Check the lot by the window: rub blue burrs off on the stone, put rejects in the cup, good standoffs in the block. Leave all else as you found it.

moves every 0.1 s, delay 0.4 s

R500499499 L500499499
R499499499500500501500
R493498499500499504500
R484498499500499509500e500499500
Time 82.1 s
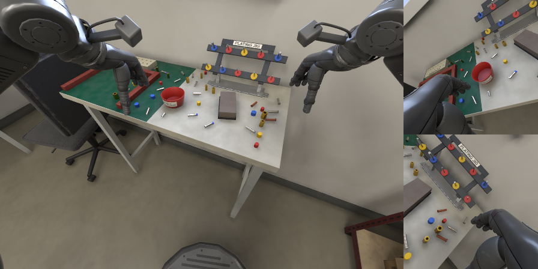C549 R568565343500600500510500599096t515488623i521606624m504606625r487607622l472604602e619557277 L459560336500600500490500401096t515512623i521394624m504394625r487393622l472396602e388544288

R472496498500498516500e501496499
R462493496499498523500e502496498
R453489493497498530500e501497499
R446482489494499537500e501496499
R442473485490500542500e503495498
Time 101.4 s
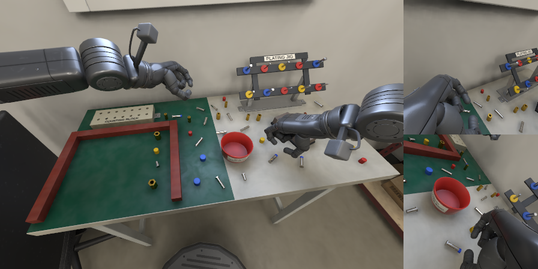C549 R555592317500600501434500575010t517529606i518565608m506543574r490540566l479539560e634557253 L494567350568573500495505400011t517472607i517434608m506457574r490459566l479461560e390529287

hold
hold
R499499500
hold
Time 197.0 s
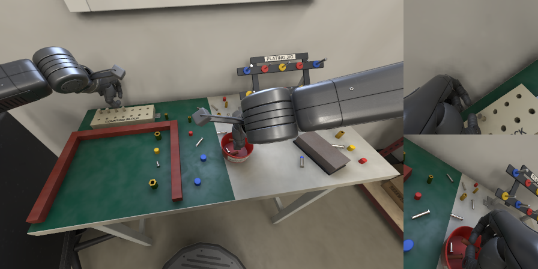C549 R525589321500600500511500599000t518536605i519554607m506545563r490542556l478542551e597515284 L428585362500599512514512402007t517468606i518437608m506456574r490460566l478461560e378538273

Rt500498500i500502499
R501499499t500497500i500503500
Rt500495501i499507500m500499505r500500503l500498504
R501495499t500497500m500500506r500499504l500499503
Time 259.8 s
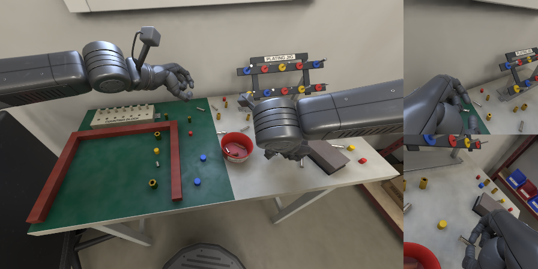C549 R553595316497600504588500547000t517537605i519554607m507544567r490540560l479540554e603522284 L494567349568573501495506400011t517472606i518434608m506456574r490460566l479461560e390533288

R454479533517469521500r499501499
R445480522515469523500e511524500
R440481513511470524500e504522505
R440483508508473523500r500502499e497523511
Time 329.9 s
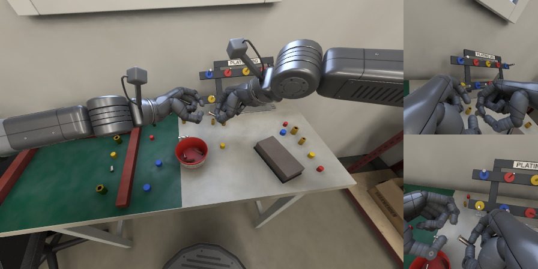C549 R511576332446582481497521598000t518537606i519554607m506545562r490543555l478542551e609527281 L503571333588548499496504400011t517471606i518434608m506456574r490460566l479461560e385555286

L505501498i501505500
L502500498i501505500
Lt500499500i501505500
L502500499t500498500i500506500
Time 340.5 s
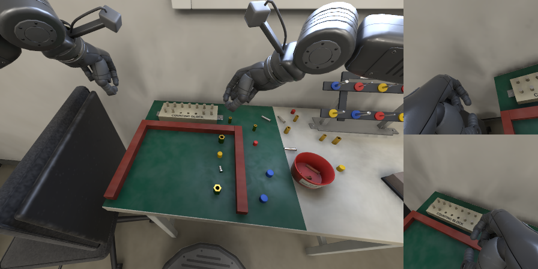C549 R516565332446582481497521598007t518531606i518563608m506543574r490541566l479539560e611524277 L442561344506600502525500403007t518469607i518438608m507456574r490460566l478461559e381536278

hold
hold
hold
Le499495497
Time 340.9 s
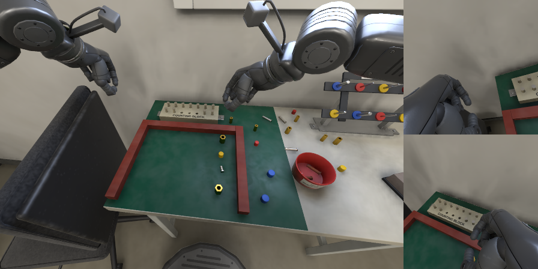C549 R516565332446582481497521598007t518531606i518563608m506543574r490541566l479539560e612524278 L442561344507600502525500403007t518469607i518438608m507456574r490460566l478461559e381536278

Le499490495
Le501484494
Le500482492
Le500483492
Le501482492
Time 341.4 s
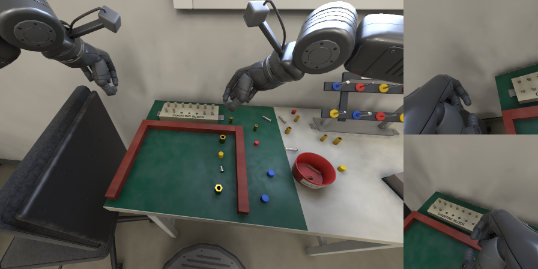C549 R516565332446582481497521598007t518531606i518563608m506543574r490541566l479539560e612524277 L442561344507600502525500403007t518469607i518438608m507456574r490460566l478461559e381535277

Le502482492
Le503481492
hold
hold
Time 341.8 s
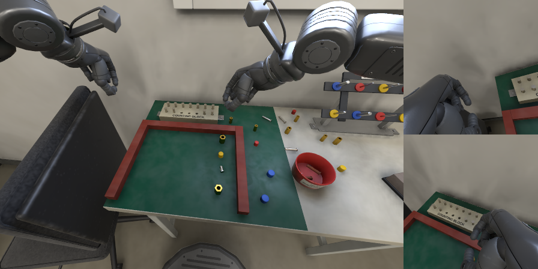C549 R516565332446582481497521598007t518531606i518563608m506543574r490541566l479539560e612524277 L442561345507600502525500403007t518469607i518438608m507456574r490460566l478461559e381529274

hold
hold
R504501498500496499500t500498500i500502500 L508502495500503500500t500502500i500498500
R508503498501490498500t500495501i500505500 L517506490500507500500t500503500i500497500
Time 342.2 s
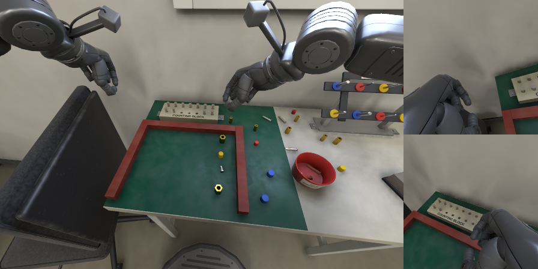C549 R516565332446582481497521598007t518531606i518563608m506543574r490541566l479539560e612524277 L442561345506600502525500403007t518469607i518438608m507456574r490460566l478461559e382522271

R514507497502482496500i499505500 L530513483500512501500e505497505
R519510496503474494500 L541518478500517501500e509495509
R523513496504468493500t500499500 L550523473500520502500e512494514
R525514495506464493500 L555525470500523501500e516495519
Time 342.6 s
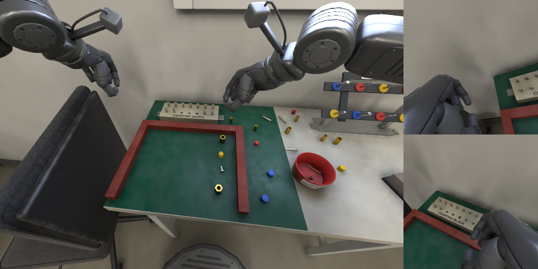C549 R517566332448583479493521598008t518530606i518564608m506543574r490541566l479539560e612525278 L444562344507600502522500403008t518469607i518436608m507456574r490460566l478461559e382522272

R526516494507463494500 L557527468500524501500e521495523
R526515494508462495500 L557526468500524501500e526496527
R526515494508462496500 L557526468500523501500e532495530
R526514494509462497500 L556525469500523501500e536496531
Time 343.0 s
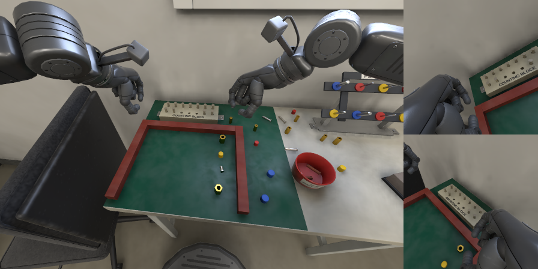C549 R525570331465587466459518590014t518526607i517568608m506543574r490541566l479539560e615531278 L461570335505600500498500400011t518471607i518435608m507456574r490460566l478461559e385521275

R526515494510462498500 L556526469501524501500e541498532
R525516494510462499500 L556526469501523501500e545501533
R525515493510461500500 L553524471501522500500e547505530
R525515493510462502500 L547521474500519500500e543509526
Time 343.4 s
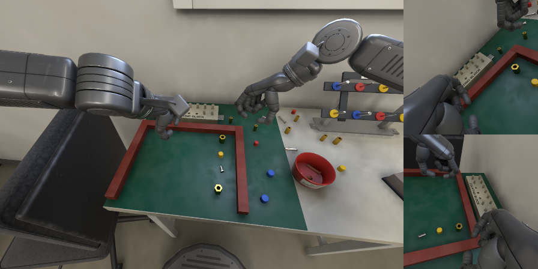C549 R536577328490593464420514559014t518526607i517568608m506543574r490541566l479539560e616539278 L484581322502600499466500406011t518471607i518435608m507456574r490460566l478461559e395518286

R526515493509462503500 L535516480500515500500e534508518
R525514493508462504500 L523510487501510500500e524505511
R525515492507461505500 L510505494
R524514493507462506500 L502500498500501499500
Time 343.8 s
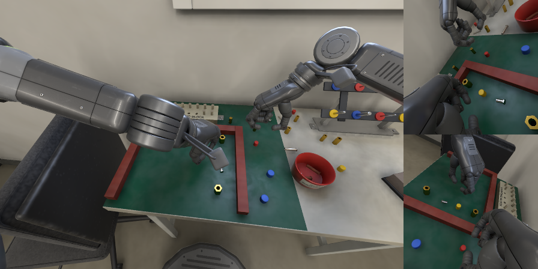C549 R547584327506597477401509511014t518526607i517568608m506543574r490541566l479539560e616545279 L506592311500600500438500422011t518471607i518435608m507456574r490460566l478461559e413518299

R523514493506464507500 L499499499
R521512494504468506500
R515509496503476505500e498503502
R509505497502484503500
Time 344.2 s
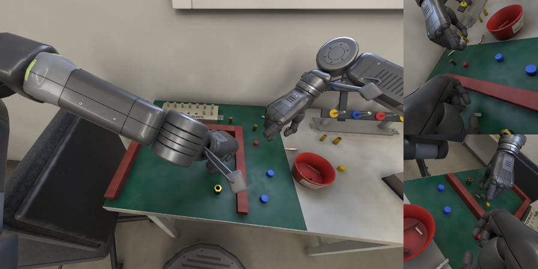C549 R557590325508599491406504466014t518526607i517568608m506543574r490541566l479539560e617551279 L514596306499600500429500430011t518471607i518435608m507456574r490460566l478461559e424520304

R504501498501492501500
R501500499
hold
hold
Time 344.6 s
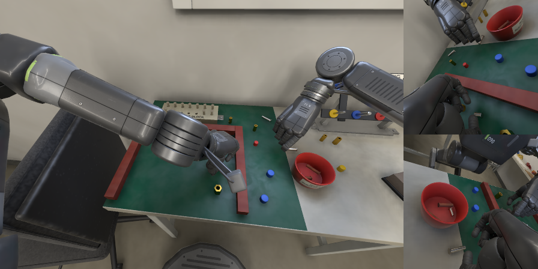C549 R566596323500600500432500427014t518526607i517568608m506543574r490541566l479539560e617555279 L515596306500600500429500430011t518471607i518435608m507456574r490460566l478461559e424520304

hold
hold
L499499499
R498498498 L498499499
hold
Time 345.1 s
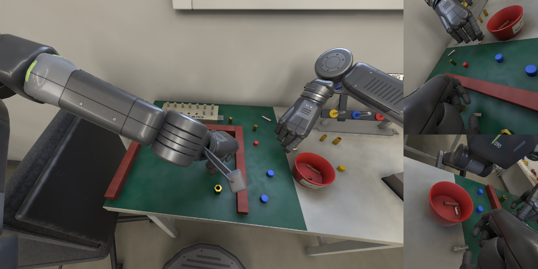C549 R567596323500600500435500424014t518526607i517568608m506543574r490541566l479539560e617555279 L515596306500600500429500430011t518471607i518435608m507456574r490460566l478461559e424520305

L498499499
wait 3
Re499496502
Re500488501
Re500481500
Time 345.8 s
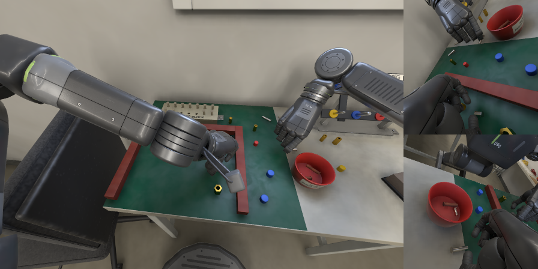C549 R566596323500600500435500424014t518526607i517568608m506543574r490541566l479539560e617555279 L514596306500600500429500430011t518471607i518435608m507456574r490460566l478461559e423520304

R499499499e499478500
Re499478499
Re497478501
Re496478501
Re496482501
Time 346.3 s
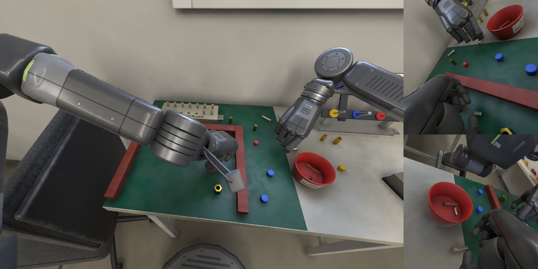C549 R566596323500600500435500424014t518526607i517568608m506543574r490541566l479539560e617550278 L514596306500600500429500430011t518471607i518435608m507456574r490460566l478461559e423520304

hold
hold
hold
hold
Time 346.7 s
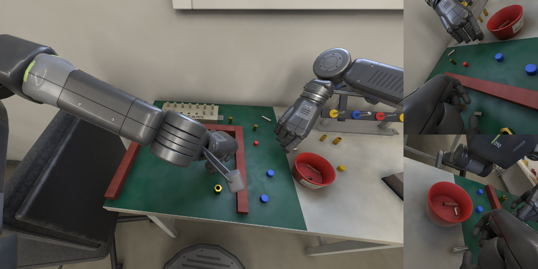C549 R566596323500600500435500424014t518526607i517568608m506543574r490541566l479539560e616541278 L514596306500600500429500430011t518471607i518435608m507456574r490460566l478461559e423520304

Re497491501
Re494483502
Re492479502
Re491478502
Re489479503
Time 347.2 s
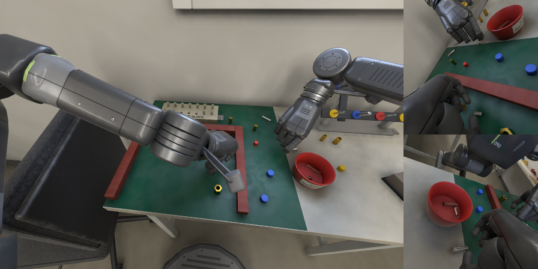C549 R566596323500600500435500424014t518526607i517568608m506543574r490541566l479539560e616539278 L514596306500600500429500430011t518471607i518435608m507456574r490460566l478461559e423520304

Re489479502 Le500501500
Re487477502
L499499499
hold
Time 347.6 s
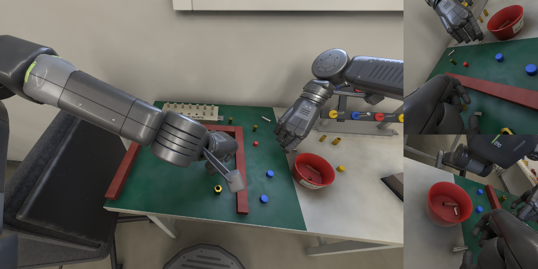C549 R566596323500600500435500424014t518526607i517568608m506543574r490541566l479539560e613531279 L514596307500600500429500430011t518471607i518435608m507456574r490460566l478461559e423520305

Re497497501
hold
hold
hold
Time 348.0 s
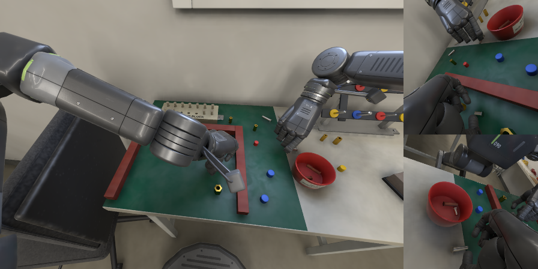C549 R566596323500600500435500424014t518526607i517568608m506543574r490541566l479539560e610523279 L514596306500600500429500430011t518471607i518435608m507456574r490460566l478461559e423520304

R499503499 L499504499
R499508499e503510502 L499509499
R498513499e506517503 L499514499
R498515499t500503500i500497500 L500515500500499500500t500497500i500503500
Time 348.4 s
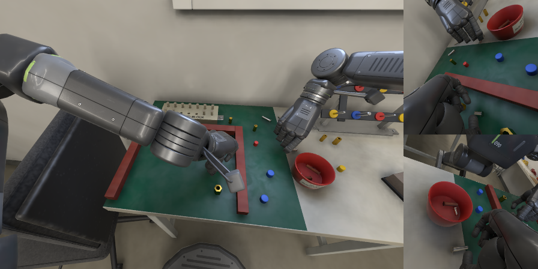C549 R566596323500600500435500424014t518526607i517568608m506543574r490541566l479539560e609523279 L514596306500600500429500430011t518471607i518435608m507456574r490460566l478461559e423520304

R498511499t500505500i501495500e504515502 L500511500t499495500i500505500
R499507499e504514502 L499507499t500495500i501505500
R500503499500501500500i501495500 Lt500497500i501506500
Ri500495501 Li500506500
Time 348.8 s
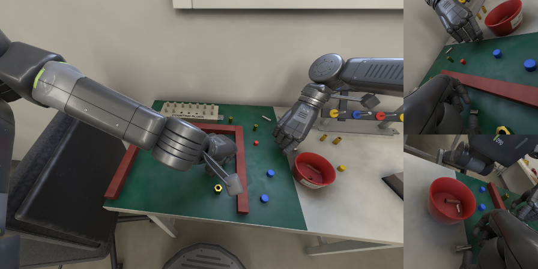C549 R566600323500600500435500424014t518526607i517568608m506543574r490541566l479539560e610526280 L514600306500600500429500430011t518471607i518435608m507456574r490460566l478461559e424523305

Rt500502500 Lt500499500i500505500
Rt500503500i500495500 Lt500498500i501505500
R500501500t500503500i501495500 Lt500497500i501505500
Rt500503500i501495500 Lt500501499i500501499
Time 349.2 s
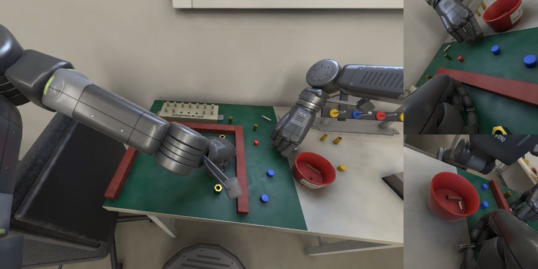C549 R566602323500600500434500425007t517531607i518562607m506543574r490541566l479539560e612530280 L514603306500600500429500429002t518466607i519441608m507456574r490460566l478461559e425525307

Rt500503500i500495501 Lt500498498i500502498m500500499r500500499l500499499
Rt500499499i499500500 Lt501496497i501504497m500500497r500500497l501500497
Rt500501498i500498498m500500499r500500499l500500499 L500500499t501495497l501499497
Rt501504497i501497497m500500497r500500497l500500497 Lt501495498i501505498m500500497r500500497
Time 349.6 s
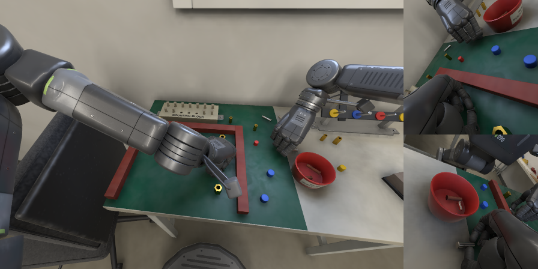C549 R566602323500600500434500425001t517534607i519557608m506543574r490541566l479539560e612531280 L514602307500600500429500429000t518465607i519446609m507456574r490460566l478461559e425525307

Ri501496498 L500498499m500500497r500500497l501499498
Rt501504499i501496499m500500497r500500497l501500497 L500496499m500500497l500500498
R500498499t500504499m500500497r500500497l501501497 L500493499t500495498i500505497m500500497r500500497l500500498
R500496499i500495499m500500497e502503499 L500490499m500500497l500500498
